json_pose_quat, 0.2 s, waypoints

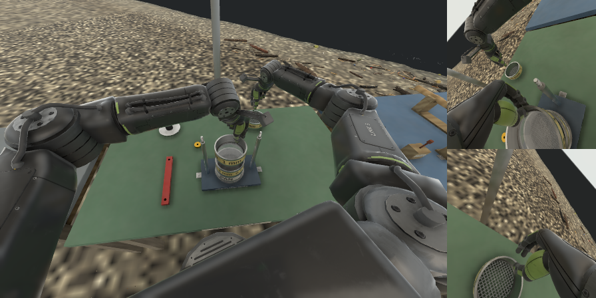R 638 -428 820, -10 4 -99, 94 -34 -11, 19, tips 15 30 124, 24 64 125, 6 64 125, -10 40 66, -22 39 60. L 397 -210 899, -6 8 -99, -62 78 10, 0, tips 15 -41 124, 24 -52 125, 7 -53 125, -10 -42 56, -22 -42 51. Base. Head -22 52. Camera 93 -32 1291, 57 -23 -79, -38 -93 0
{"right": {"position": [0.638, -0.428, 0.820], "rotation": [0.045, -0.817, -0.574, 0.031], "gripper": 0.019, "thumb": [0.015, 0.030, 0.124], "index": [0.024, 0.064, 0.125], "middle": [0.006, 0.064, 0.125], "ring": [-0.010, 0.040, 0.066], "little": [-0.022, 0.039, 0.060]}, "left": {"position": [0.397, -0.210, 0.899], "rotation": [0.016, 0.327, -0.944, -0.050], "gripper": 0.000, "thumb": [0.015, -0.041, 0.124], "index": [0.024, -0.052, 0.125], "middle": [0.007, -0.053, 0.125], "ring": [-0.010, -0.042, 0.056], "little": [-0.022, -0.042, 0.051]}, "base": [0.000, 0.000, 0.000], "head": [-0.387, 0.908]}

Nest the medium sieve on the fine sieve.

{"right": {"position": [0.638, -0.427, 0.820], "middle": [0.006, 0.063, 0.125], "little": [-0.022, 0.040, 0.059]}, "left": {"position": [0.397, -0.211, 0.894], "rotation": [0.017, 0.327, -0.943, -0.051], "gripper": 0.001, "thumb": [0.021, -0.080, 0.100], "index": [0.018, -0.033, 0.115], "middle": [0.004, -0.035, 0.114], "ring": [-0.011, -0.042, 0.056]}, "head": [-0.384, 0.907]}
